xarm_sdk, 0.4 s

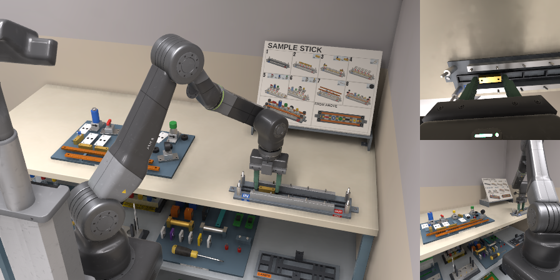R 428 -387 38, 0 0 -100, 0 -100 0, 55. Base. Camera -699 -518 933, 81 23 -54, 26 -96 -1
arm.set_servo_cartesian([427.8, -387.3, 38.1, -179.8, 0.0, -0.1])
arm.set_gripper_position(425)
base.move(0.0, 0.0, 0.0)

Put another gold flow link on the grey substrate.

arm.set_servo_cartesian([432.5, -349.3, 90.5, -179.8, -0.1, 0.0])
